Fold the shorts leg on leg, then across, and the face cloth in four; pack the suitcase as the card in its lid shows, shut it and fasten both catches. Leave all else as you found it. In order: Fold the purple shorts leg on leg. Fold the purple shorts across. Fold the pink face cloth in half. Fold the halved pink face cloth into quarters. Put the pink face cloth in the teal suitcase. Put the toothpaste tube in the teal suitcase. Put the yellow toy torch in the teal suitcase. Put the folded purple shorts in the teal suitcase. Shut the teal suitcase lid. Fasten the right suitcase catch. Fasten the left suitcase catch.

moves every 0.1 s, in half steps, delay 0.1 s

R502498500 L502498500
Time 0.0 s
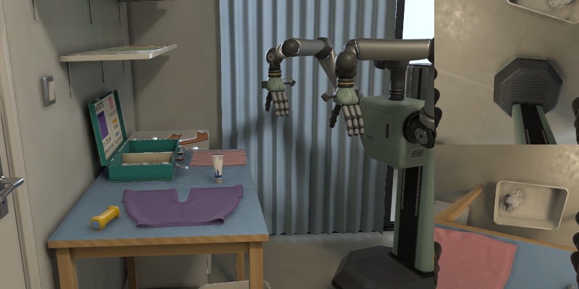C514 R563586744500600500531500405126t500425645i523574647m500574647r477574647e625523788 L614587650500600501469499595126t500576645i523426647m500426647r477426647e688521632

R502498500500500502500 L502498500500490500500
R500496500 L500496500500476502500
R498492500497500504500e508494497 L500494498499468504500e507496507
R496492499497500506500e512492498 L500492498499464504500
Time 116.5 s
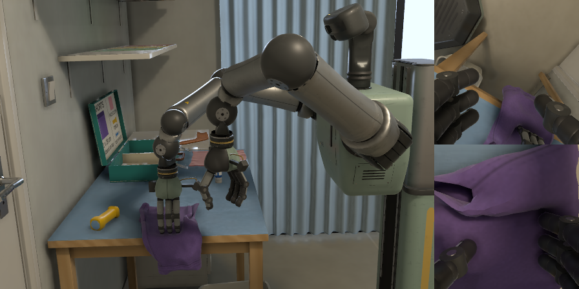C514 R462638567500600499502499400060t500461645i523539647m500539647r477539647e508542621 L501606525498600505414500449055t500537645i523465647m500464647r477465647e534515456

R502506516i500498500m500499500 L494506487512520502500t500501500i500499500m500499500
R502504516r500498500 L492506485512520502500
R504504517i500497500m500498500 L492506483512522502500t500501500i500499500m500499500r500499500
R504506517t500499501 L492506485514522504500t500501500i500499500m500499500
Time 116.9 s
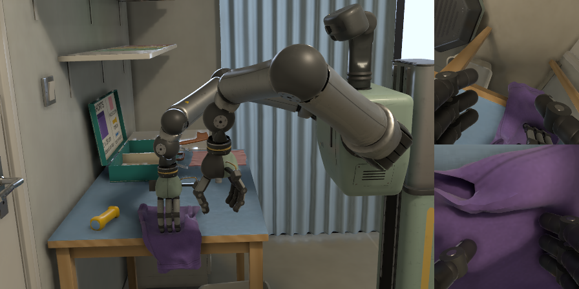C514 R462638569500600499502499400060t500461644i523540647m500539647r477540647e508542623 L499608521498599513407503463056t500537645i523464647m500464647r477464647e537520448

R502504518r500497500 L492508483516522504500i500499500m500499500r500498500
R501504520i500497500e501496504 L492508483516524504500t500502500i500499500m500499500
R501506520i500497499m500497499r500496499 L490510485513524506500i500499500m500499500
R502504518t500498500i500497499 L490510485515524508500i500498500m500499500
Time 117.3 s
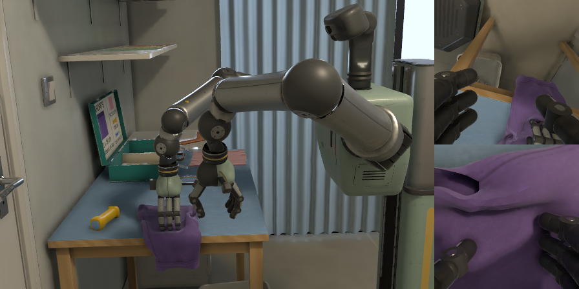C514 R462638572500600499502499400060t500461645i523539647m500539647r477539647e509541625 L497609517499597525402504480057t500538645i523463647m500463647r477463647e541526440

R502504518i500497500 L490510485517526508500m500498500r500499500
R502504518r500498500 L490510487517526508500t500501500
R502504518 L488512486517526508500t500502500i500499500r500498500
R502504518m500499501 L487510488517524510500i500499500m500499500e517522480
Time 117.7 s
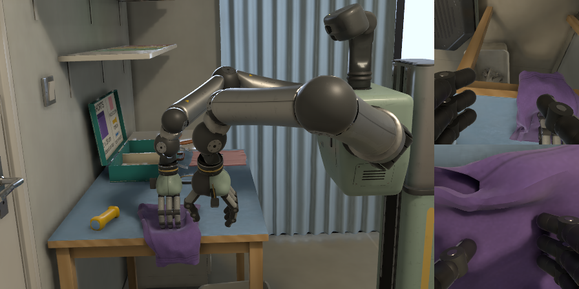C514 R462638575500600500502500400058t500461645i523537646m500537646r477537646e509541628 L494612513500592538400499502060t500539645i523462647m500462647r477462647e546534431

R502504518 L489512490517524512500m500499500e517520480
R502504518r500499501 L489512492518526515500i500499500
R502504516 L489514494518526515500t500502500i500498500m500498500r500499500
R502504514 L486514496518524515500
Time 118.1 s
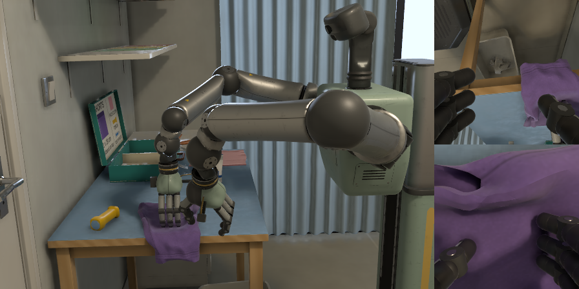C514 R462638578500600499502499400059t500460645i523537646m500538647r477537646e509540630 L492615512500587549402490519062t500541645i523461647m500461647r477461647e549537428

R502504514i500499500r500499500 L486514498520524517500r500498500
R502504514 L488514498520522519500
R502504514 L490516501520522519500t500501500i500499500m500499500e506538489
Rt500499500 L488516500520522519500e501536492
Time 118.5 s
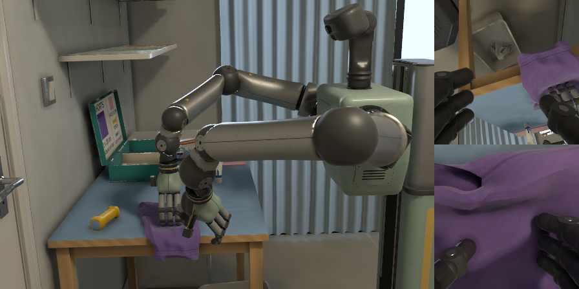C514 R462638579500600499502499400059t500460645i523537646m500538647r477537647e510540631 L488618511500579561409475533065t500542645i523460647m500460646r477459647e552543425

L486516500520520519500t500502500i500498500m500498500r500499500
Rr500500501 L486516500519520521500
R503504504r500501500 L488518500519520523500r500498500
L488518502519518523500
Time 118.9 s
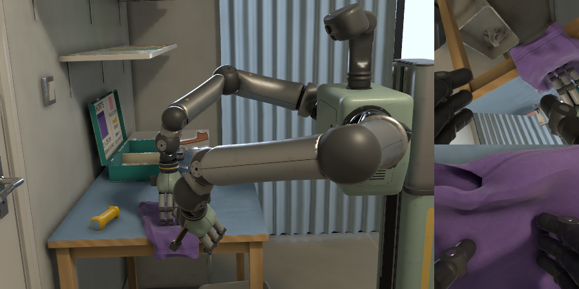C514 R462638580500600499502499400059t500460645i523537646m500538647r477537647e510540632 L485622511500569572420457542067t500543645i523458647m500458646r477459647e552550423

L488518500521518523500t500501500i500499500m500499500
L488518500519516523500
Ri500500501 L488518502519514523500t500502500i500498500m500498500r500499500
L487518504519514523500m500499500
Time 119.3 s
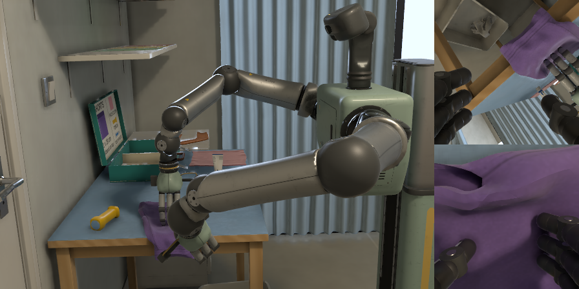C514 R462638580500600499502499400059t500460645i523537647m500538647r477537647e510540632 L482626511500556583437436544069t500544645i523458647m500457646r477457647e551556423

L488518502519514523500m500499500r500498500
L490518503519512523500m500499500
Ri500499500 L489520505519510525500t500501500i500499500
L487518504517508524500m500499500
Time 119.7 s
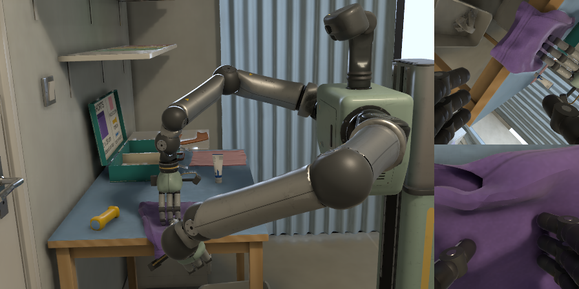C514 R462638580500600499502499400059t500460645i523538647m500538647r477538647e510540632 L479630512500543590454420539071t500545645i523456647m500456646r477456647e548562424

L487516504517508522500t500502500i500498500m500498500r500499500
Ri500500499m500498499 L489516505517508522500
L489518505517508520500r500499500
Rt500500499 L489516505515506520500r500499500
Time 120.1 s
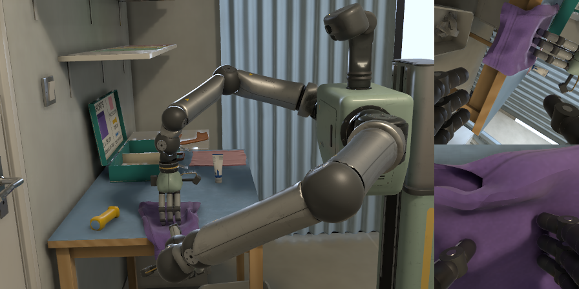C514 R462638580500600499502499400059t500460645i523538647m500537646r477538647e510540632 L476634512500531595471409530074t500547645i523455647m500455646r477455647e545568426

Rm500499500 L491516507515504520500t500501500i500499500m500499500r500498500
L491516507515504520500
Rt500499500 L491516507514502518500t500502500i500499500m500498500
L491514507514502518500i500499500
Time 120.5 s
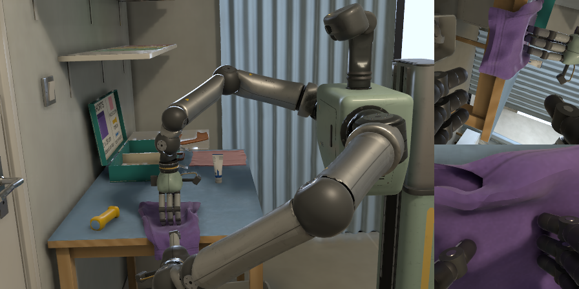C514 R462638580500600500502500400058t500461644i523538646m500537646r477538647e510540632 L473637513500521598484404521075t500547645i523454647m500454646r477454647e543574428

Rt500499501m500499501 L493512505512502518500i500498500r500499500
Ri500499501 L493512507512502516500
Rt500500501m500500501 L493510507510502513500i500499500
hold
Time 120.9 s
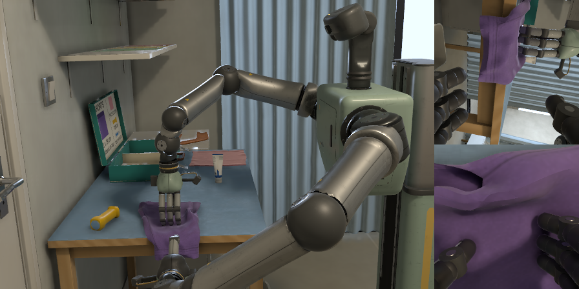C514 R462638580500600499502500400059t500460645i523538646m500537647r477538647e510540632 L471640514500512599497401512078t500549645i523453647m500453646r477453647e541582431

L500500502502500502500
L502498502
hold
hold
